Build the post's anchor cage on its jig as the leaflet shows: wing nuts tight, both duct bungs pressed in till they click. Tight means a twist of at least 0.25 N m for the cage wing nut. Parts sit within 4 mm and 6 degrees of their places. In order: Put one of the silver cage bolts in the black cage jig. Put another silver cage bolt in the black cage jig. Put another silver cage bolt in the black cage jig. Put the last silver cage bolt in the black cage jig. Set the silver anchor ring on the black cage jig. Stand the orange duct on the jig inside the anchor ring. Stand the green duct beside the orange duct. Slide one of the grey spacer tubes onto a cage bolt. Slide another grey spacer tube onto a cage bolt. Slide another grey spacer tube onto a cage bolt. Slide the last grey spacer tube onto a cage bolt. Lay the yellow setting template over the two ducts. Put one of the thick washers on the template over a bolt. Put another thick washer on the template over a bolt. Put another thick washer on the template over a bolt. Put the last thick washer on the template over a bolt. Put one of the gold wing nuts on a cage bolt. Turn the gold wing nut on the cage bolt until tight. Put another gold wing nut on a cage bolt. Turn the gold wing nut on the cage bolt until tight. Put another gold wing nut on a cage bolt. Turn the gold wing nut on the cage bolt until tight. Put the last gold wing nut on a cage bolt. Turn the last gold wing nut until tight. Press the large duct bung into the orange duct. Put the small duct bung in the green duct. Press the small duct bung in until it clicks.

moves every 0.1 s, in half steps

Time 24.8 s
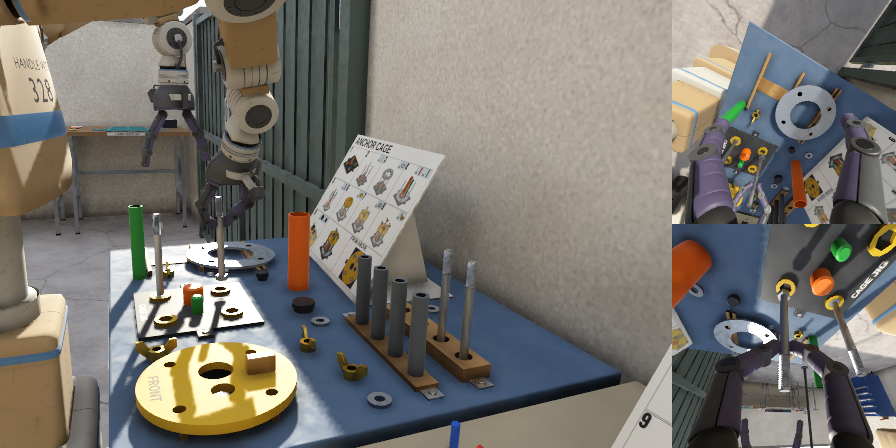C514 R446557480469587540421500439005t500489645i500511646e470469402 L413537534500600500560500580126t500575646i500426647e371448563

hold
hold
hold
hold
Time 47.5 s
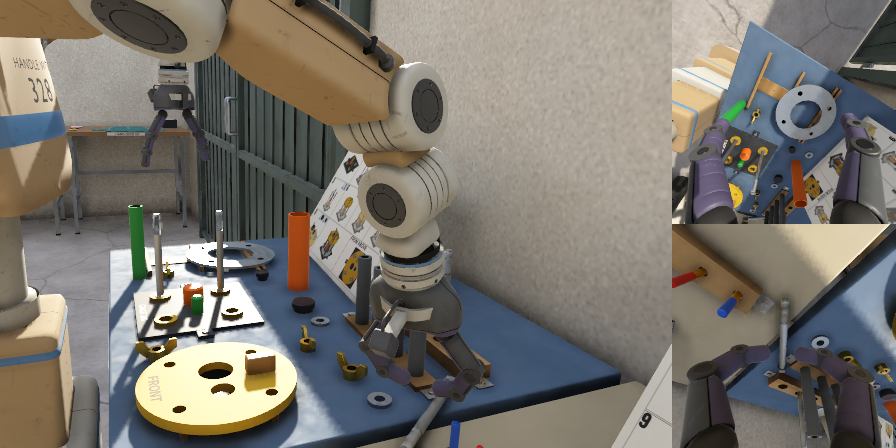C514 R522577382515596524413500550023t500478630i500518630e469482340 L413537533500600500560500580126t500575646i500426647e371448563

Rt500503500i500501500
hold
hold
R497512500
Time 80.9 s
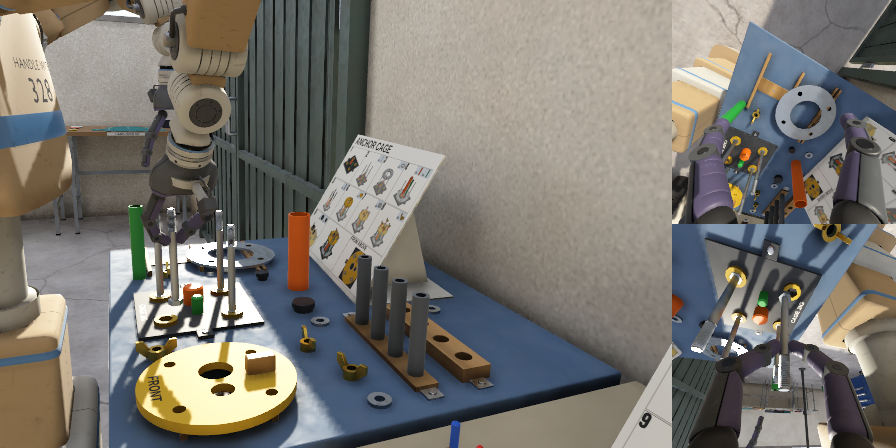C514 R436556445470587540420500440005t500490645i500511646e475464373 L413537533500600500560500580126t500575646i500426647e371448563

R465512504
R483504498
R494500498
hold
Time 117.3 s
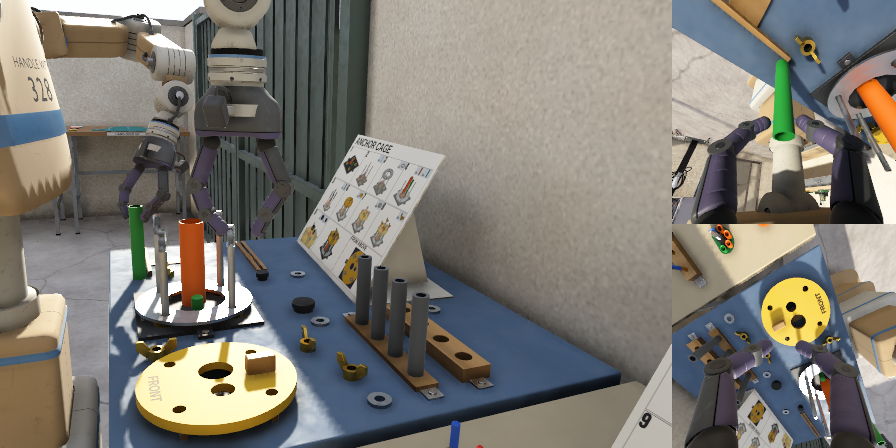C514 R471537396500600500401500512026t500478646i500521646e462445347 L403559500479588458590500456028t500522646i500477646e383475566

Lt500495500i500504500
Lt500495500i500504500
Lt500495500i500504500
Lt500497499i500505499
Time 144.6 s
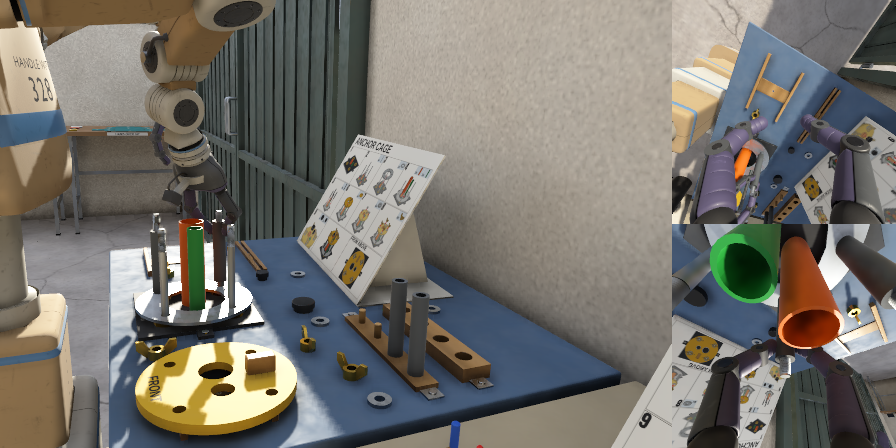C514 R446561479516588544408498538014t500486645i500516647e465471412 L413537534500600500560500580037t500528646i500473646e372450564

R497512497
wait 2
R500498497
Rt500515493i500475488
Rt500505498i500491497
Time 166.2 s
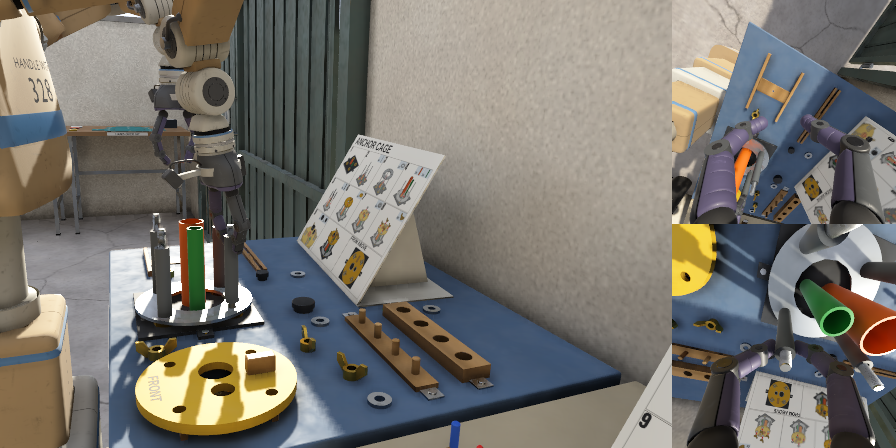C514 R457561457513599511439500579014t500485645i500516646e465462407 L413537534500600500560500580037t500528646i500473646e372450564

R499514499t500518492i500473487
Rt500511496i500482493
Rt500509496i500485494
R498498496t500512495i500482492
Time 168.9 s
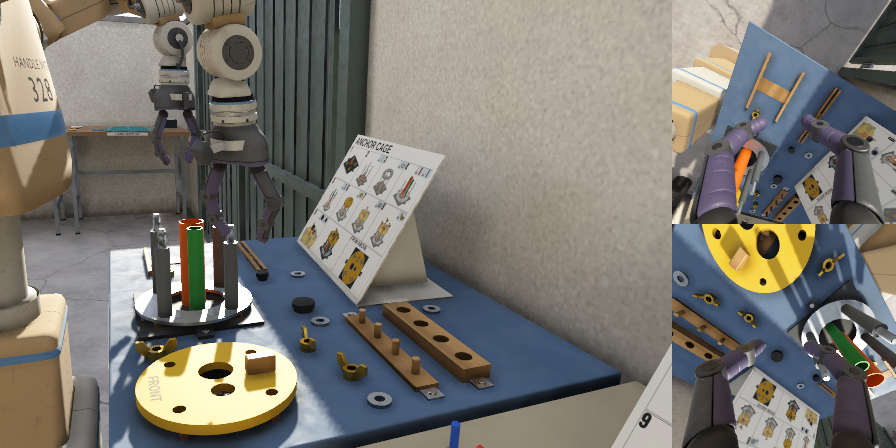C514 R466549430503599510406500534045t500469646i500531646e471453376 L413537534500600500560500580037t500528646i500473646e372450564

R535544394489420501500
R534550402489424498500e510540437
R527558415490434499500e511554451
R520562435491446498500e512562465
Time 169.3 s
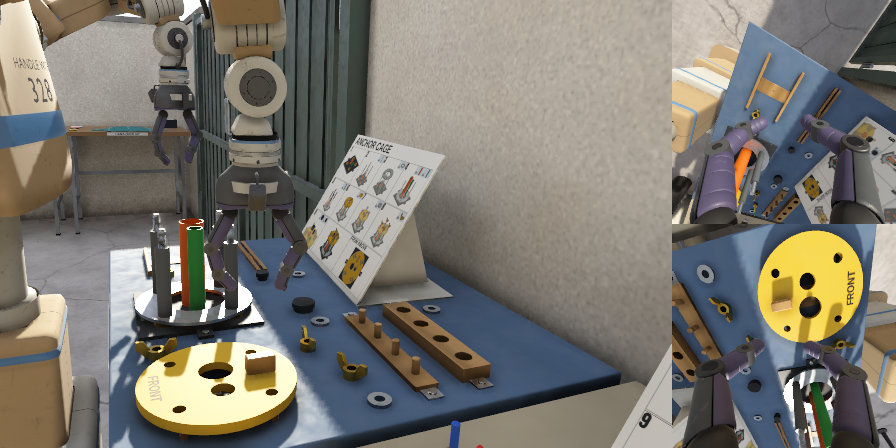C514 R474560409499600503402500480045t500469646i500531646e473461362 L413537534500600500560500580037t500528646i500473646e372451564

R512554460494462498500e510552485
R505538483497480497500
R500520494499490499500
R497506500e503514500
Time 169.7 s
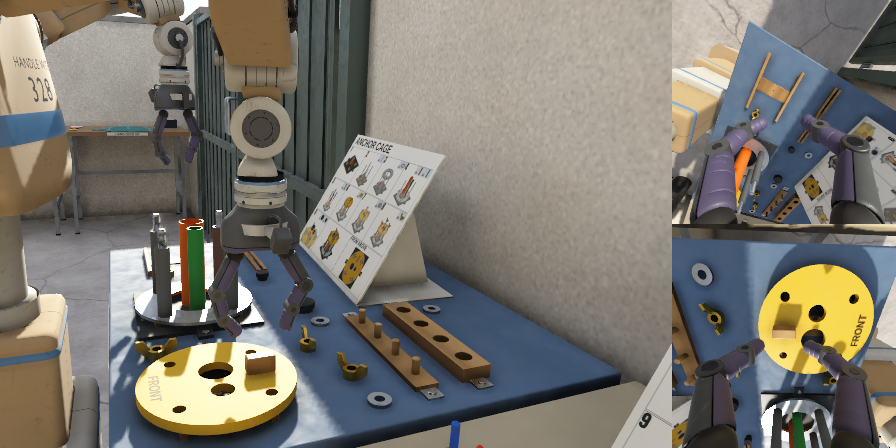C514 R476570404500600500408500462045t500469646i500531646e475469359 L413537534500600500560500580037t500528646i500473646e372450564

hold
hold
hold
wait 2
R499496501
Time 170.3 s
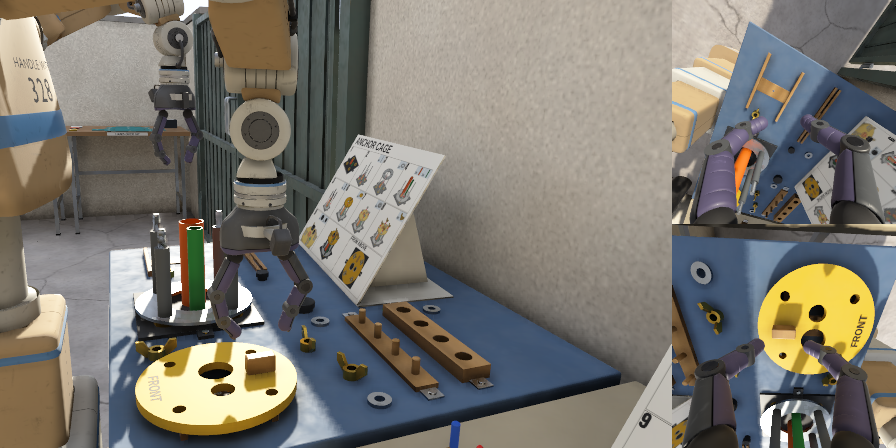C514 R475570404500600500408500462045t500469646i500531646e475470359 L413537534500600500560500580037t500528646i500473646e372450564

hold
hold
hold
R497516500
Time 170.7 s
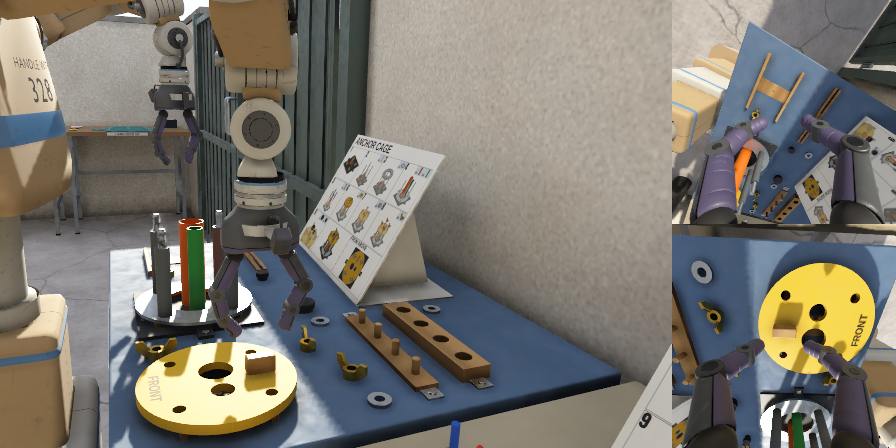C514 R476570404500600500408500462045t500469646i500531646e475470359 L413537534500600500560500580037t500528646i500473646e372450564

R497532500500498497500
R499540499
R499538499
R499530499
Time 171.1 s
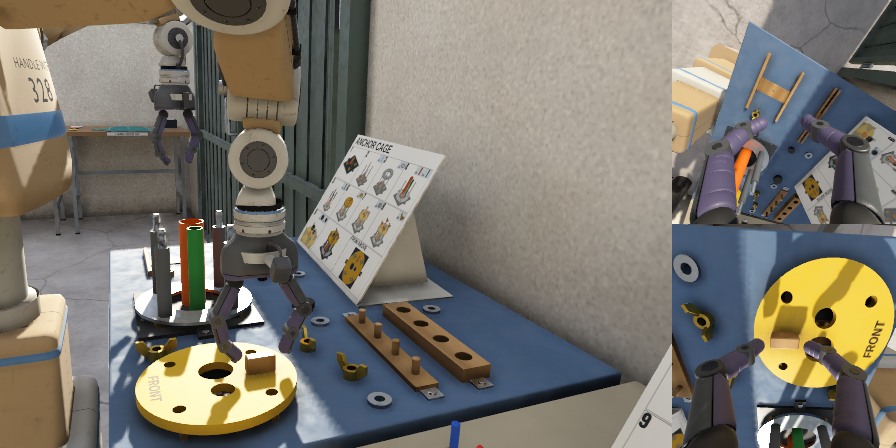C514 R476579404501600500408500461045t500469646i500531646e476475361 L413537534500600500560500580037t500528646i500473646e372450564

R499520499
R497510500e501520499
Re502518494
hold
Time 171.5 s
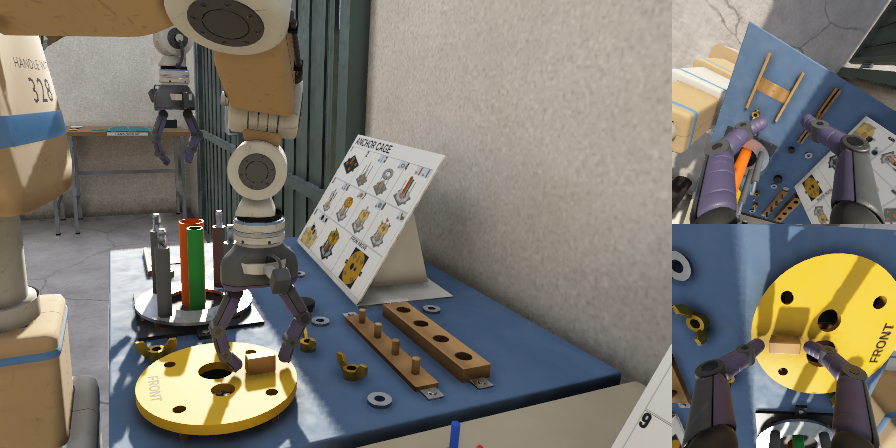C514 R476581405501600500408501461045t500469646i500531646e476479361 L413537534500600500560500580037t500528646i500473646e372450564

hold
R497498497
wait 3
Rt500505500i500495500
hold
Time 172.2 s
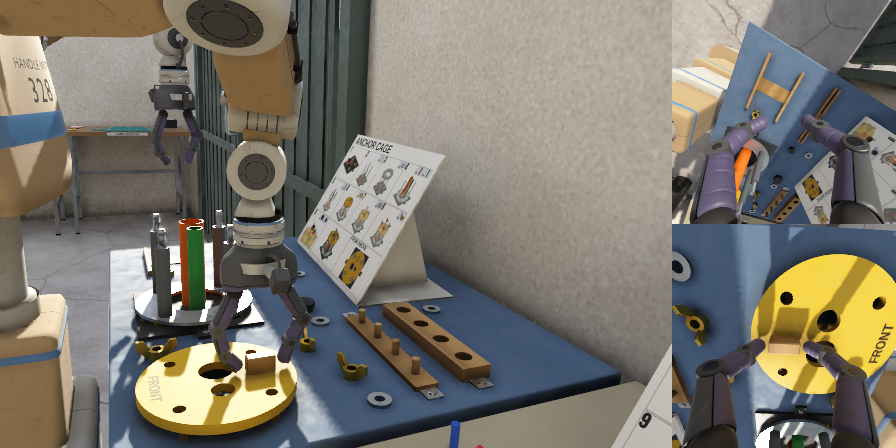C514 R475581404501600500408501461041t500471646i500529646e476479361 L413537534500600500560500580037t500528646i500473646e372450564

Rt500505500
Rt500505500i500495500
Rt500505500i500496500
Rt500499500i500496500
Rt500511496i500484495
Rt500523491i500467486
Rt500532484i500457475
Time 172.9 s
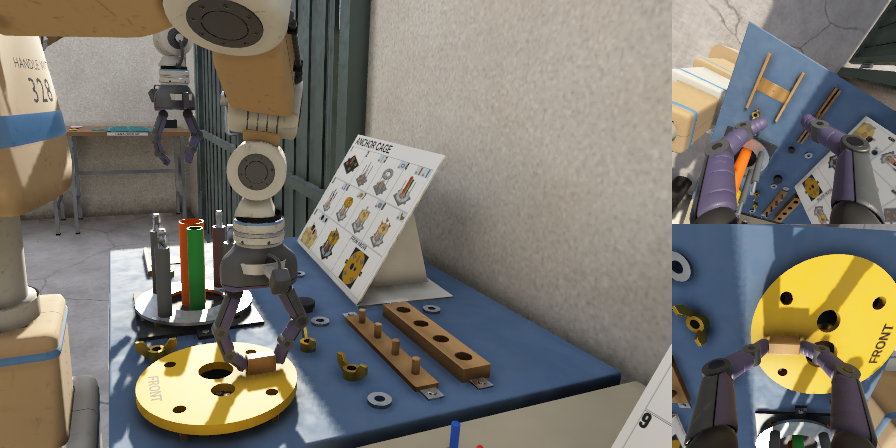C514 R475581404501600500408501461029t500477646i500523646e476479361 L413537534500600500560500580037t500528646i500473646e372450564

Rt500531485i500458476
R499490499t500531485i500457476
R499476499
R497460500i500456475
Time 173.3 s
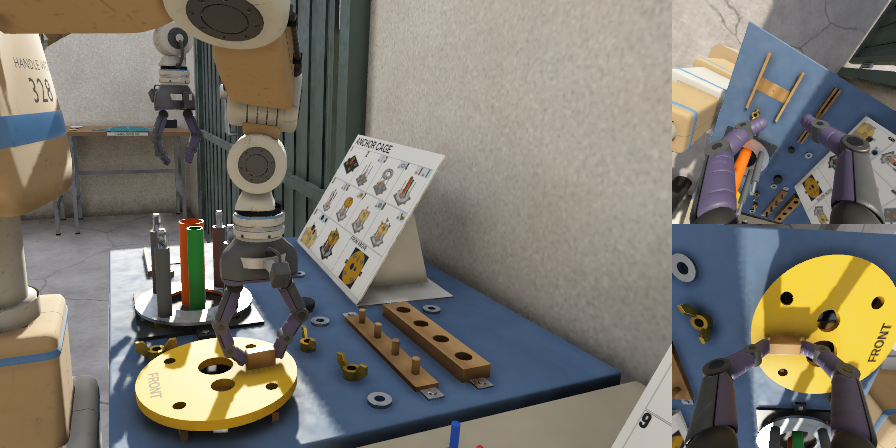C514 R476578404501600500408501461029t500478645i500523646e476478360 L413537534500600500560500580037t500528646i500473646e372450564

R497450500
R498434506
R494420513
R489412525
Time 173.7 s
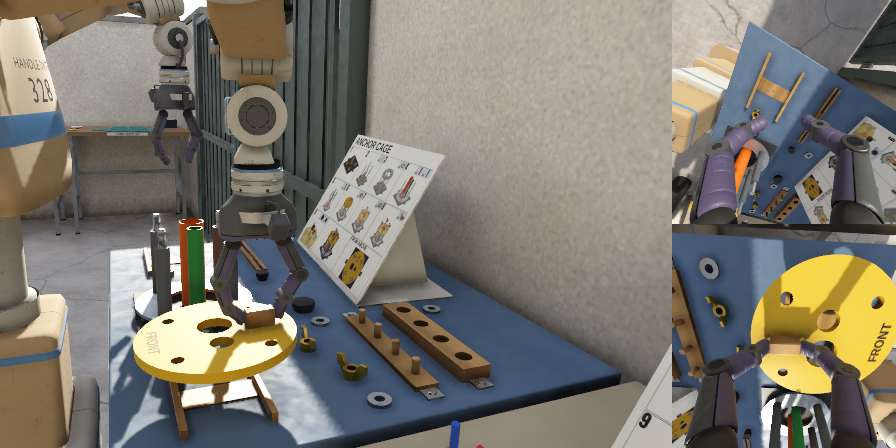C514 R475564406501600500408501461029t500478645i500523646e475470359 L413537534500600500560500580037t500528646i500473646e372450564

R484410536
R479418548e493444542
R474428560e488436559
R472438571e486442570
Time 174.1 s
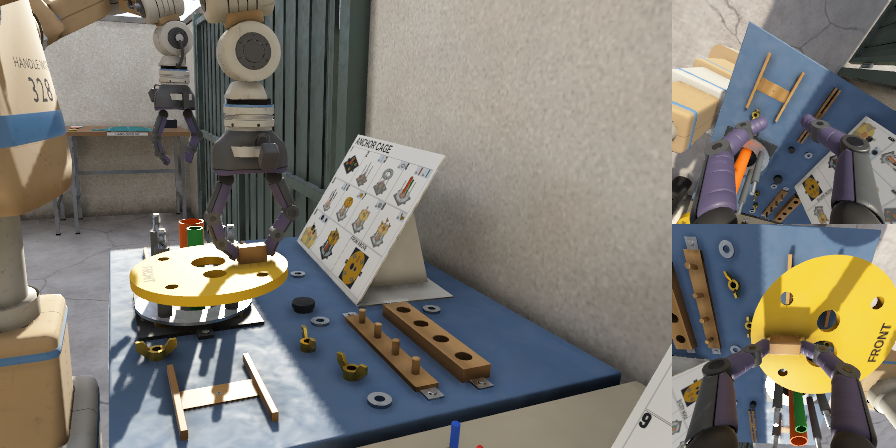C514 R471548417501600500408501461029t500478645i500523646e473458367 L413537534500600500560500580037t500528646i500473646e372450564

R469450577500502503500e486460573
R467458583
R467466583
R466472584
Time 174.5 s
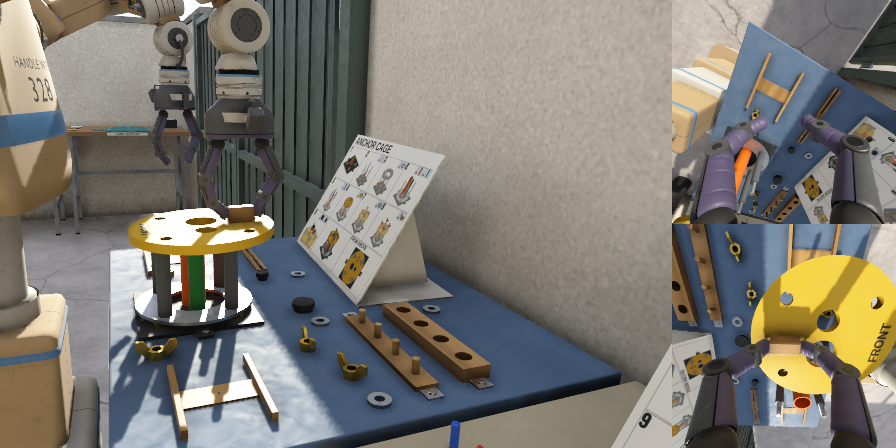C514 R464540435500600500408500462029t500478645i500523646e469451383 L413537534500600500560500580037t500528646i500473646e372450564

R464478586
R464484589
R464490589
R466496584
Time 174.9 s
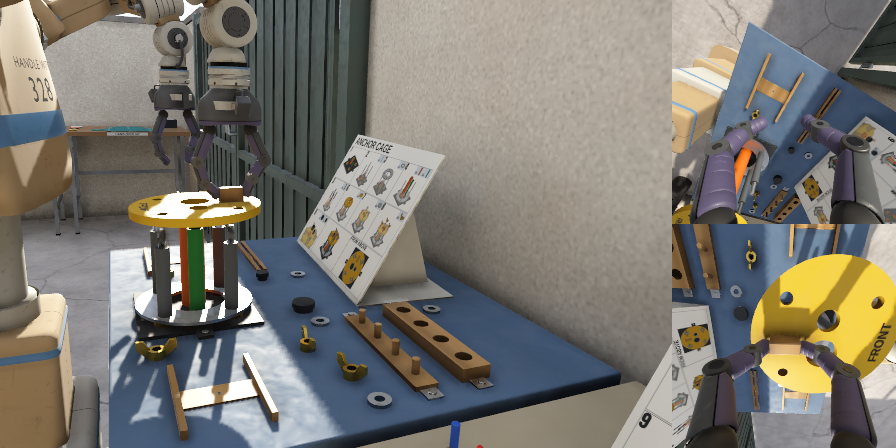C514 R456537455500600500408500462029t500478645i500523646e463450401 L413537534500600500560500580037t500528646i500473646e372450564

R465502581
R473508567
R482514545
R490512523
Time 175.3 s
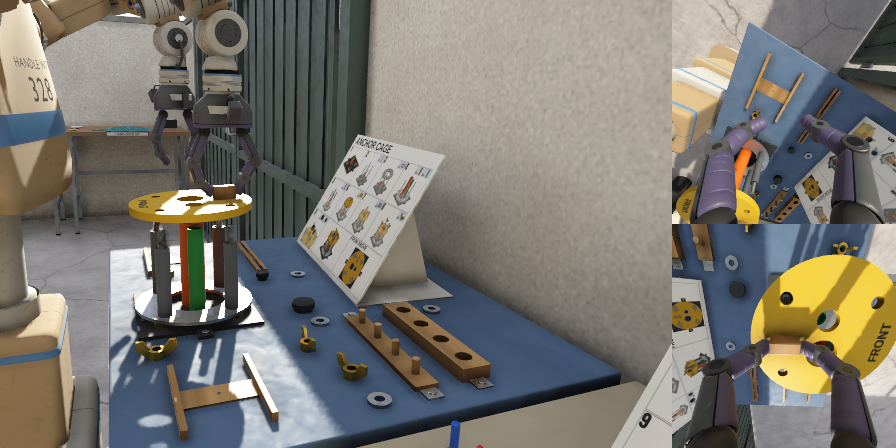C514 R451540468500600500408500462029t500478645i500523646e456453415 L413537534500600500560500580037t500528646i500473646e372450564

R493506507
hold
hold
hold
R500496497
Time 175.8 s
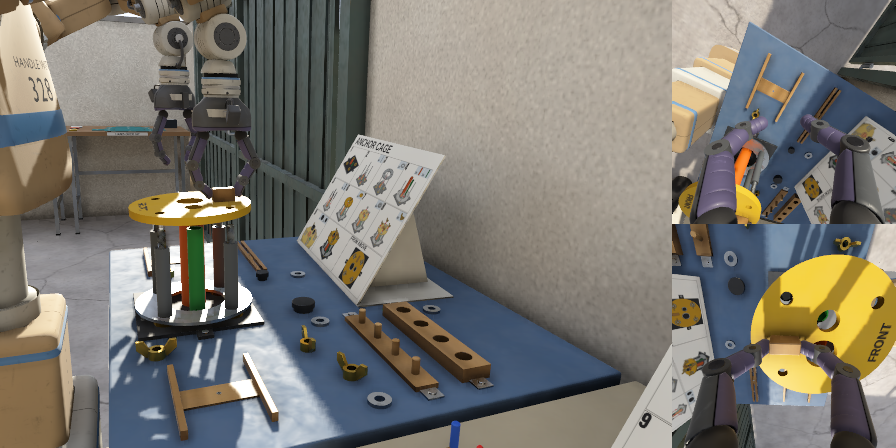C514 R451541469500600500408500462029t500478645i500523646e455454417 L413537534500600500560500580037t500528646i500473646e372450564

R500498497
R500508497497498503500
R500518497496498504500
R500520497
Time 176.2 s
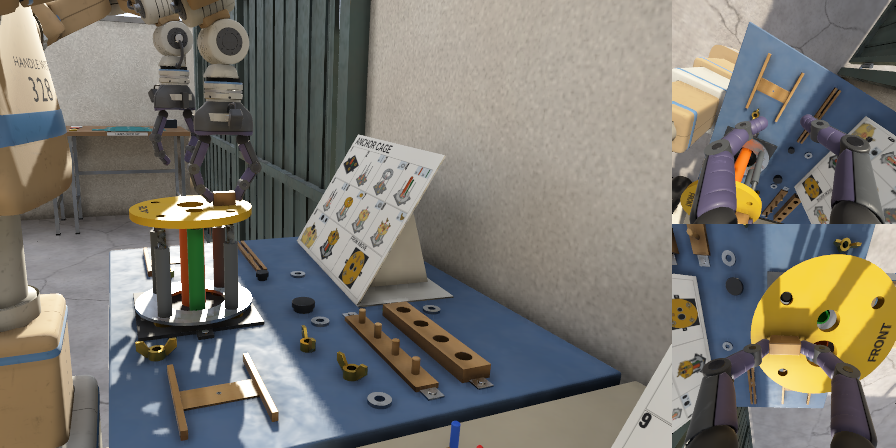C514 R451543469499600499408498461029t500478645i500523646e455456418 L413537534500600500560500580037t500528646i500473646e372450564

R498518496499500501500
R498516496
R498516496e498508506
R497516497
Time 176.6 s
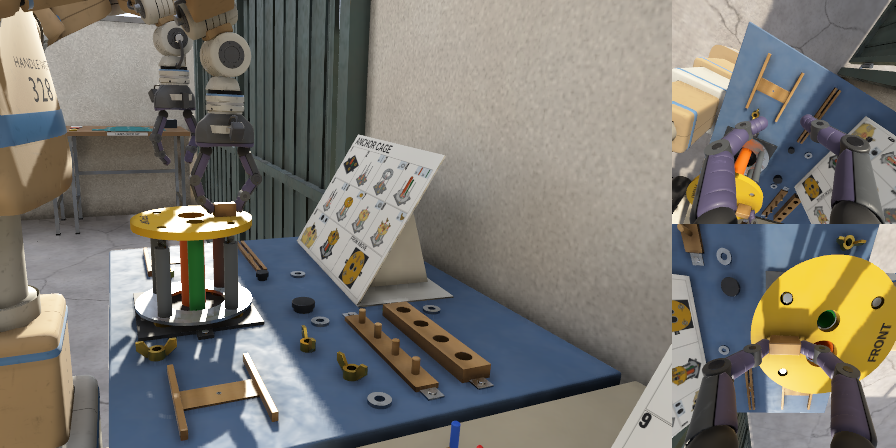C514 R451548469498600498408498461029t500478645i500523646e455458419 L413537534500600500560500580037t500528646i500473646e372450564

R497516497
R498514496
R498512496
R500506497
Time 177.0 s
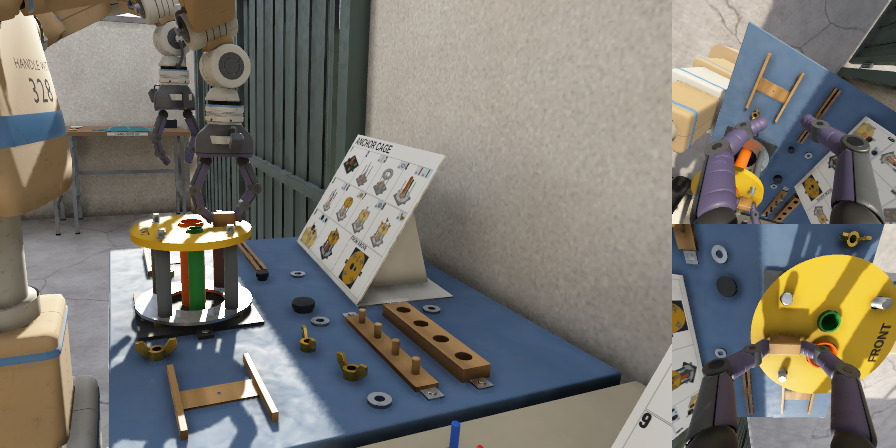C514 R451552469498600498408498461029t500478645i500523646e456460420 L413537534500600500560500580037t500528646i500473646e372450564

hold
R498498496
hold
Rt500523491i500465483
Rt500508497i500487496
Rt500499500i500501500
Rt500497500i500503500
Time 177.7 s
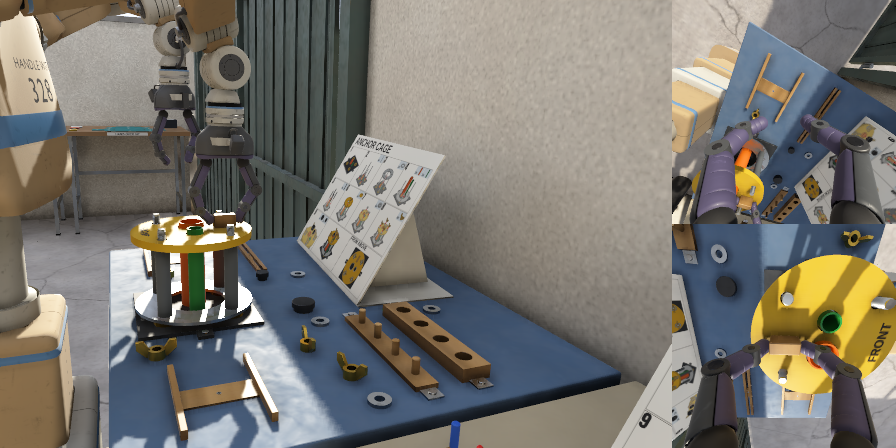C514 R451552469498600498408498461032t500476645i500525646e456461420 L413537534500600500560500580037t500528646i500473646e372450564

Rt500496500i500503500
Ri500502500
hold
Rt500499500i500501500
Rt500498501i500501500
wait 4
R500498494
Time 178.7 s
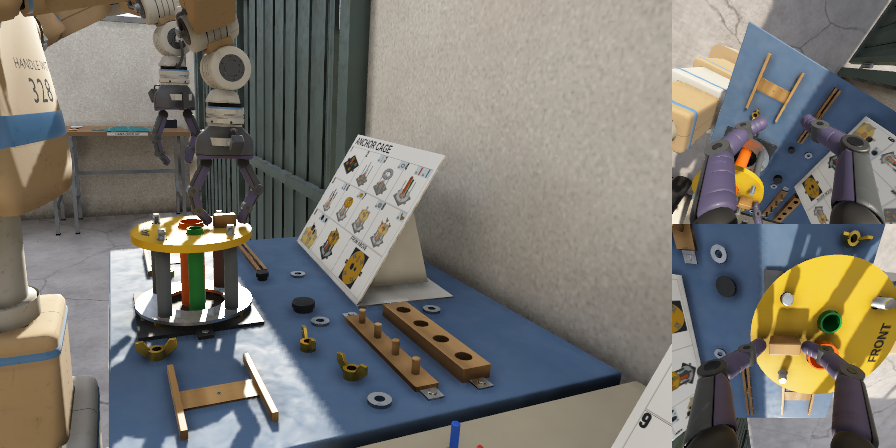C514 R451552469498600498408497461041t500471646i500528646e456461420 L413537534500600500560500580037t500528646i500473646e372450564

hold
hold
hold
R497482497
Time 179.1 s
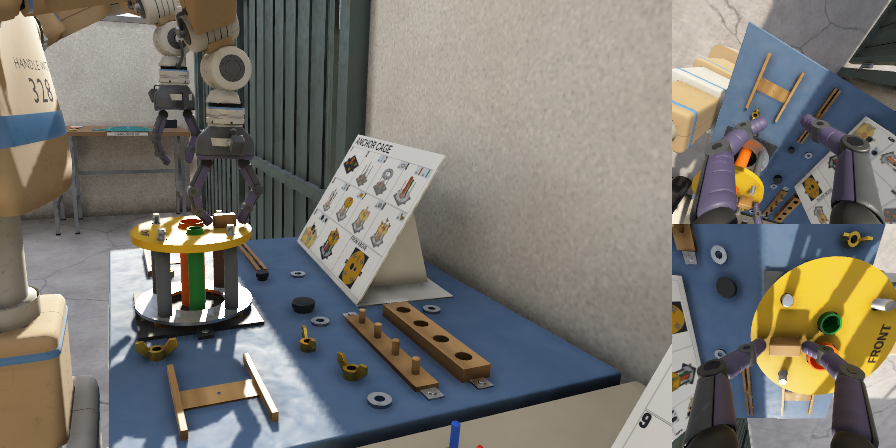C514 R451552469498600498408497461041t500471646i500528646e456461419 L413537534500600500560500580037t500528646i500473646e372450564

R498466496
R498460496
R498466496
R498480496
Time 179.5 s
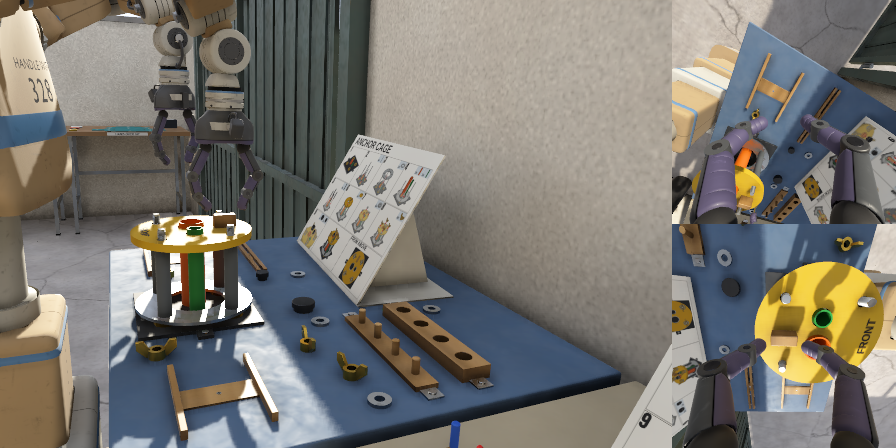C514 R451545469498600498408498461041t500471646i500528646e455456418 L413537534500600500560500580037t500528646i500473646e372450564

hold
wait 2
Rt500497501i500503501
Rt500487503i500514503
Rt500474504i500529504
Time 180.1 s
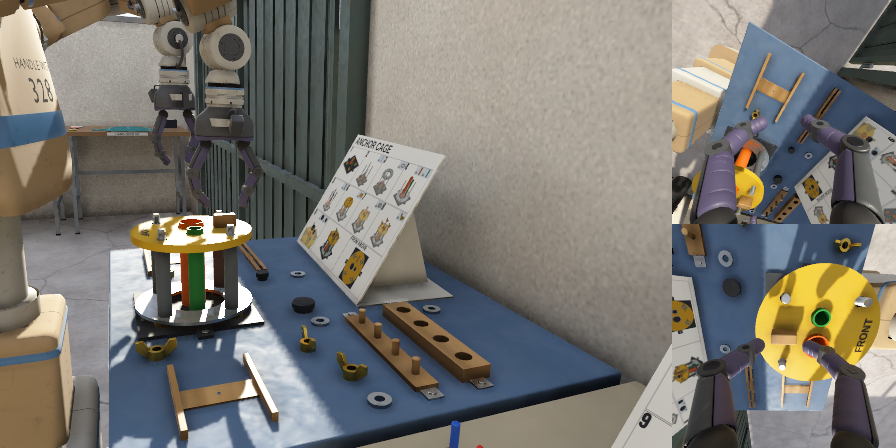C514 R451545468498600498408497461049t500467647i500532648e455456418 L413537534500600500560500580037t500528646i500473646e372450564

Rt500464500i500538500
Rt500468497i500532497
hold
hold
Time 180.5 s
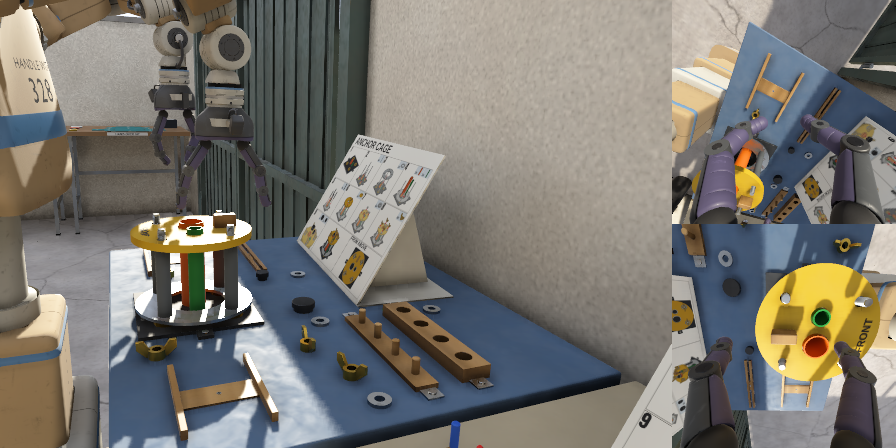C514 R451545468498600498408497461126t500428647i500571648e455456418 L413537534500600500560500580037t500528646i500473646e372450564

hold
hold
R513494482500504500500t500512500i500489500
R529494461500508500500
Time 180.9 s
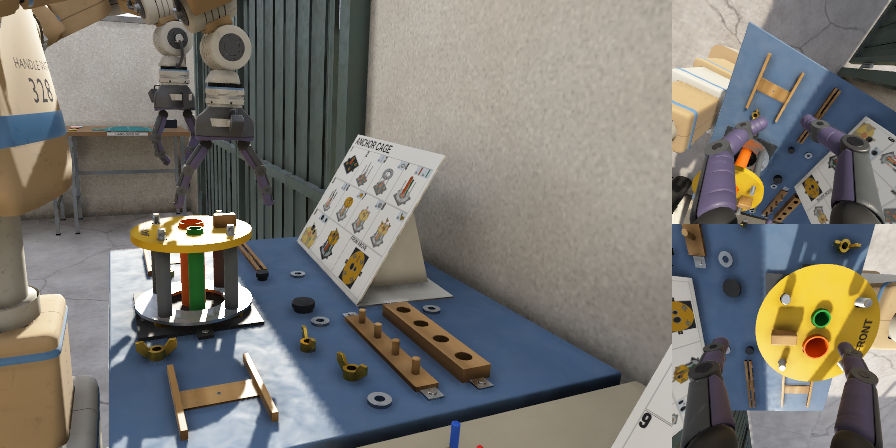C514 R452544467498600498408497462125t500428647i500571647e456456417 L413537534500600500560500580037t500528646i500473646e372450564

R550506437501516499500t500510499i500490499
R565520421501522499500t500507499i500491499
R573532412500526500500t500506499i500490499
R574536410500528500500t500506500i500489500
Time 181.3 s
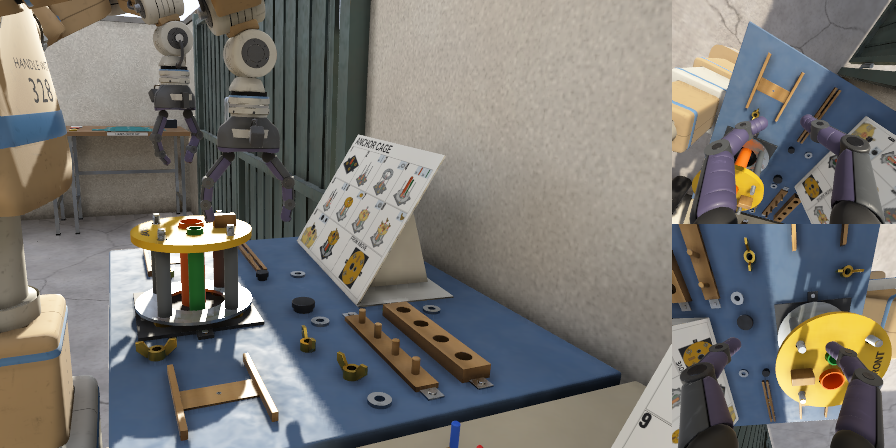C514 R465548453498600499403498476098t500442646i500556647e466458403 L413537534500600500560500580037t500528646i500473646e372450564

R576540407501532499500t500506500i500488500e539524422
R576542407501534499500t500507500i500487495e531524426
R575544409500536497500t500507500i500488492
R576546407500538497500t500508500i500486485
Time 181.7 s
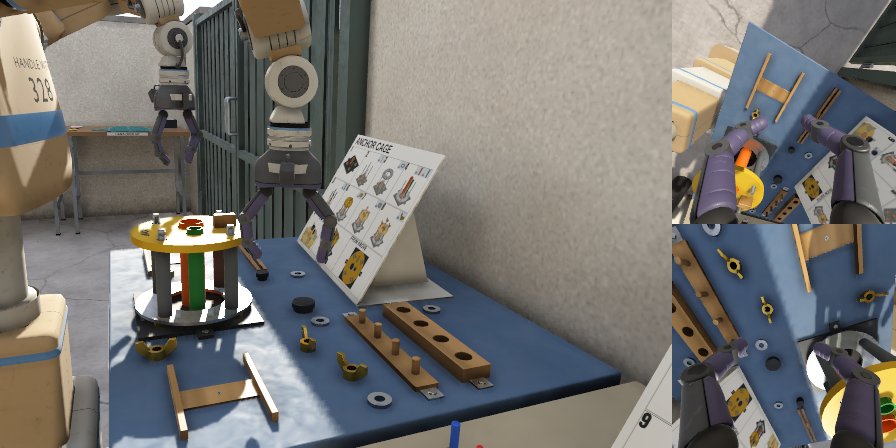C514 R482558434499600500400499501073t500450646i500540642e474464386 L413537534500600500560500580037t500528646i500473646e372451564

R575546409500536497500t500508497i500489488
R574548410500534500500t500508494i500496493
R574550410501532499500t500508491i500497498
R573552412500532497500t500512487i500498499
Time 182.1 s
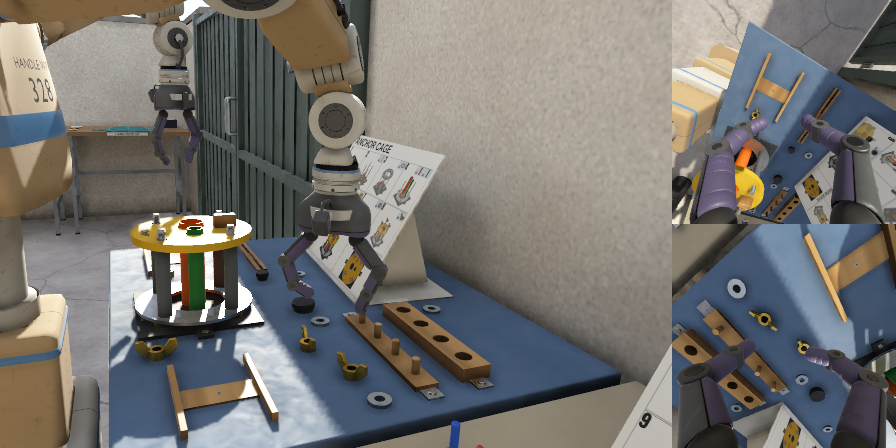C514 R499569415499600500403499526053t500461640i500531631e476472373 L413537534500600500560500580037t500528646i500473646e372450564

R566550419500528497500t500511490
R558548431500522497500t500507498i500494498
R541542451500514497500t500506503i500483493
R521528473500508497500t500495502i500500501
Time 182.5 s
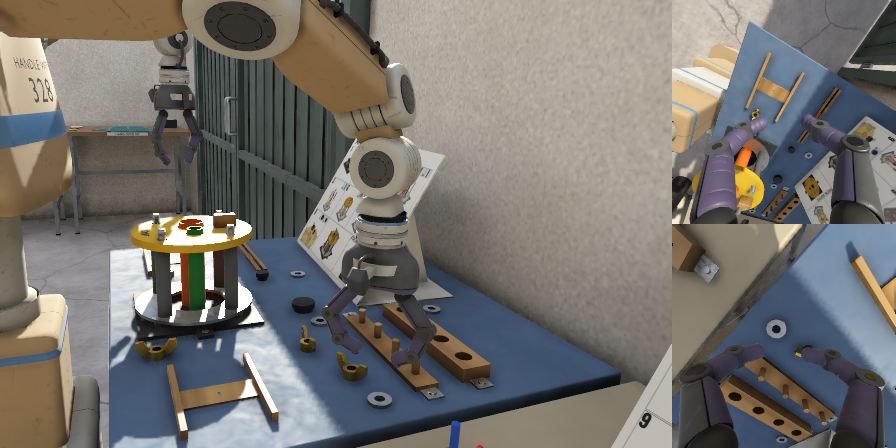C514 R511580400499600500409499542034t500472634i500523629e477480368 L413537534500600500560500580037t500528646i500473646e372450564

R509514487t500498496i500505502
R502504494499502499500t500501495i500508503
Rt500503497i500504501
Rt500501499
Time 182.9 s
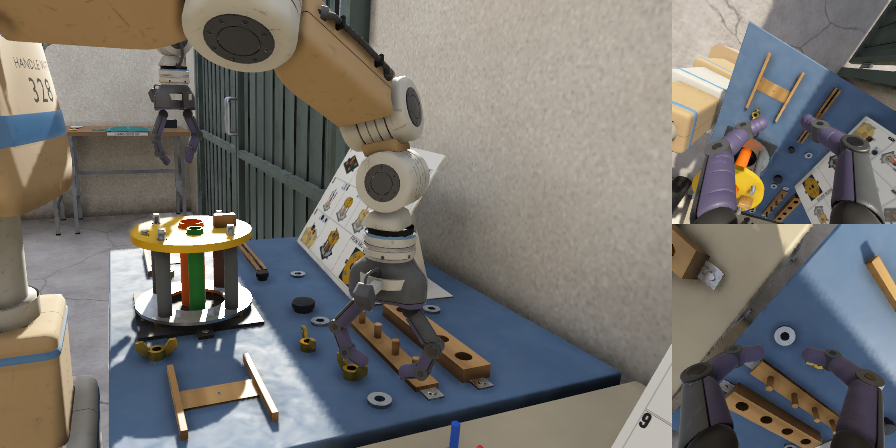C514 R513582398500600500410500544038t500472630i500527630e477482369 L413537534500600500560500580037t500528646i500473646e372450564

hold
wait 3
R496498502
hold
hold
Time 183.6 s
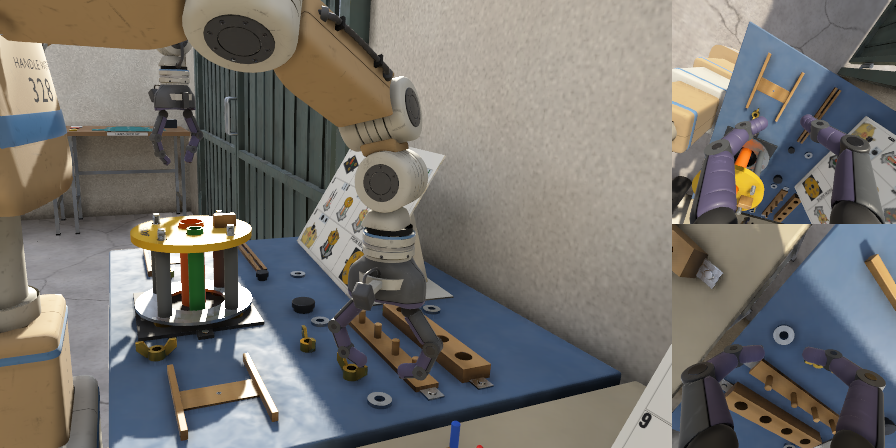C514 R513582399500600500410500544039t500471630i500527631e477482369 L413537534500600500560500580037t500528646i500473646e372450564

hold
R496512499
R496526499
R496534499
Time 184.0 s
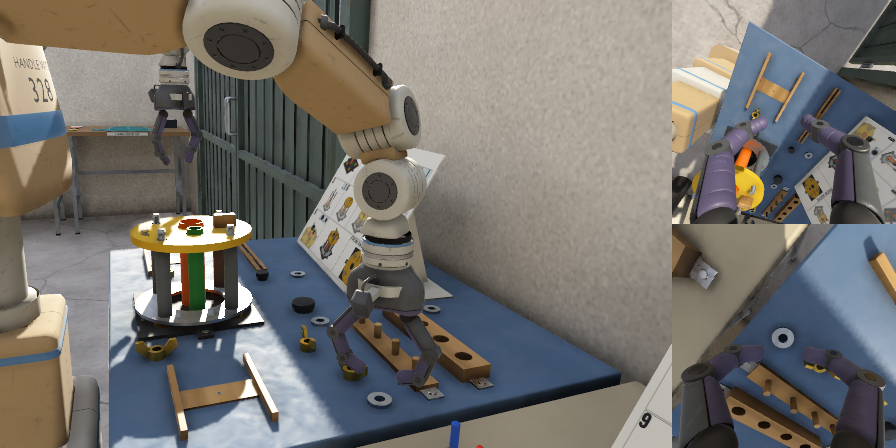C514 R513585399500600500410500544039t500471630i500527631e477484370 L413537534500600500560500580037t500528646i500473646e372450564

R497532497
R497526497501500499500
R496516499
R497508500
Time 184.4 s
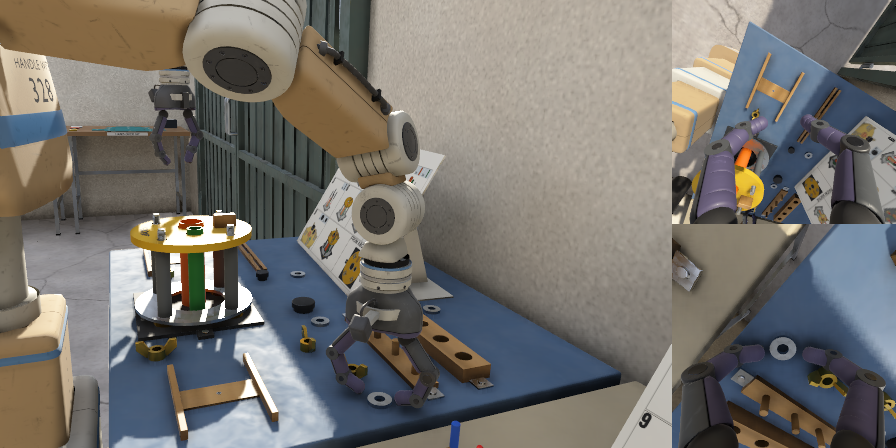C514 R512591398500600500410500544039t500471630i500527631e477488371 L413537534500600500560500580037t500528646i500473646e372450564

hold
hold
hold
Rt500506500i500495500
hold
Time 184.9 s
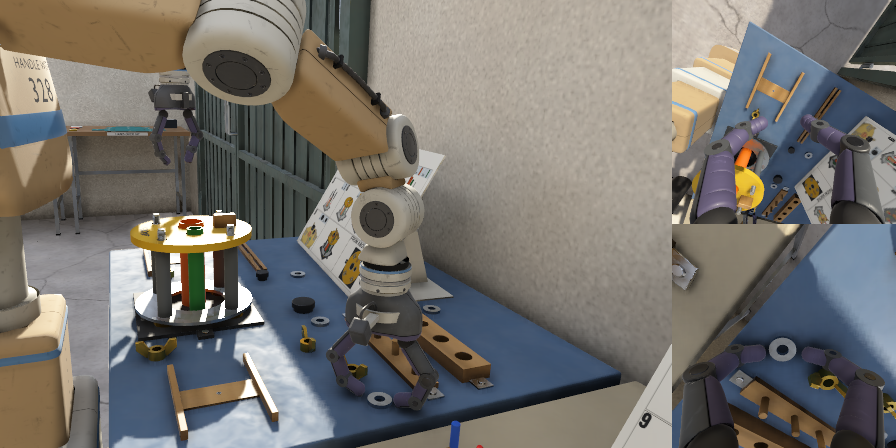C514 R512592399500600500410500544034t500474630i500525631e477489371 L413537534500600500560500580037t500528646i500473646e372450564

Ri500495500
Rt500502500i500495500
Rt500501500i500495500
Rt500502500i500495500
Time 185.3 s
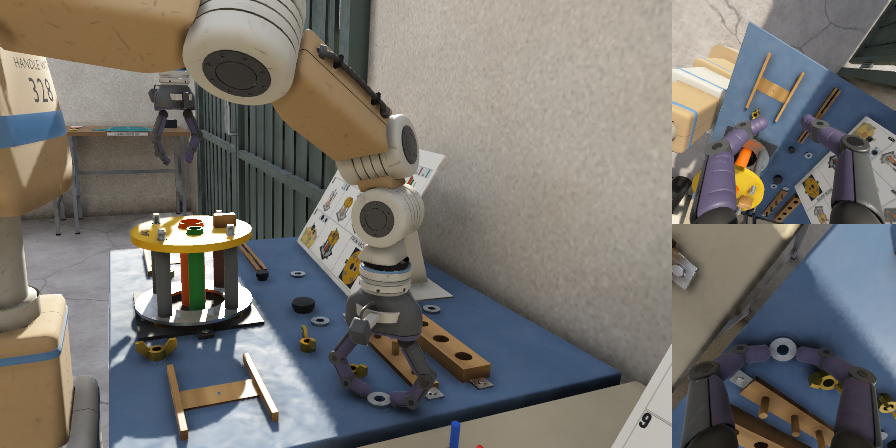C514 R512592399500600500410500544025t500478630i500520631e477489371 L413537534500600500560500580037t500528646i500473646e372450564

Rt500503500i500495500
Rt500499500i500499500
Rt500501499i500497498
Rt500502498i500495497
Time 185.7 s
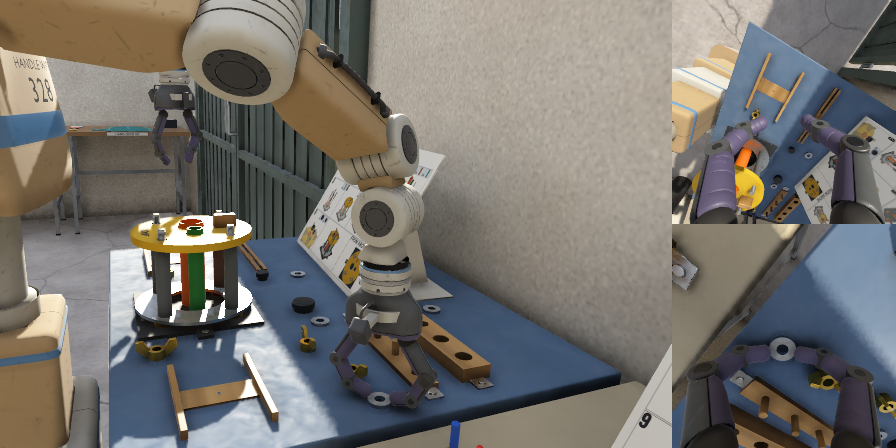C514 R512592399500600500410500544023t500478630i500518630e477489371 L413537534500600500560500580037t500528646i500473646e372450564

hold
Rt500504499i500493498
Rt500505499i500493497
Ri500492497
R497494497t500506498i500491496
R497486497
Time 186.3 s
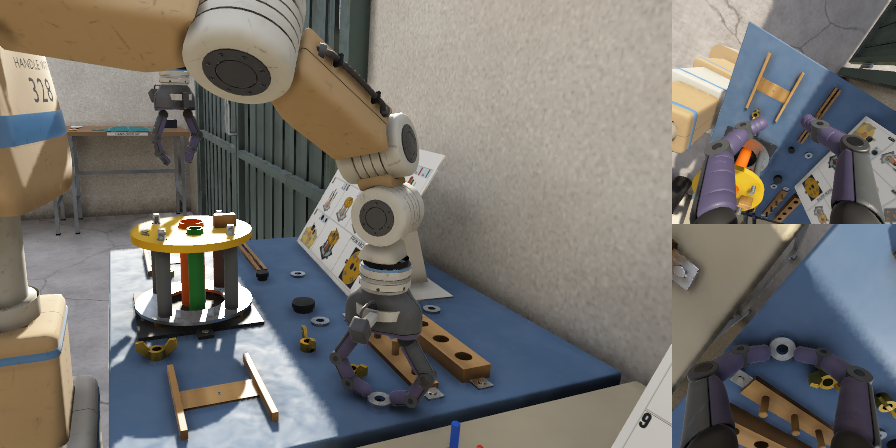C514 R512591399500600500410500544023t500478630i500518631e477489371 L413537534500600500560500580037t500528646i500473646e372450564

R499478499
R497474500
R496474499
R497474497
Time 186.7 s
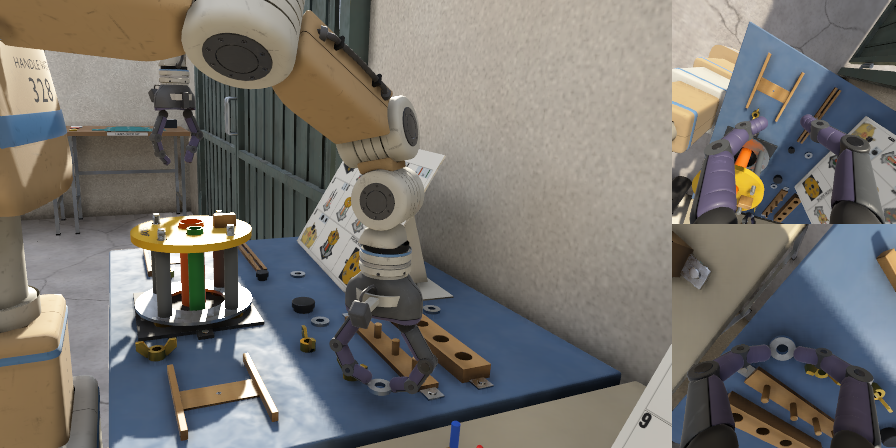C514 R512587399501600500410500544023t500478630i500518631e477485369 L413537534500600500560500580037t500528646i500473646e372450564

R497474500500498500500
R493472505
R482466514500492500500
R468456530500484500500
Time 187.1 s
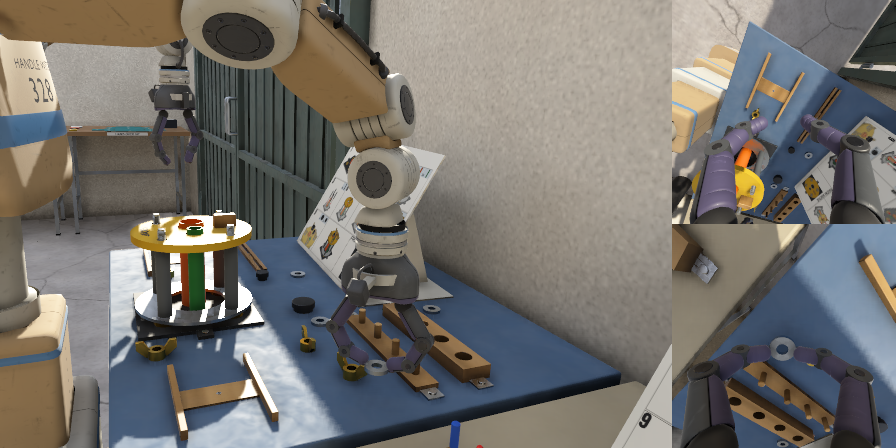C514 R510580401501600500408501539023t500478630i500518631e477481368 L413537534500600500560500580037t500528646i500473646e372450564

R449448548500476503500
R435444565500466503500
R428442572500460500500
R421440577500454500500
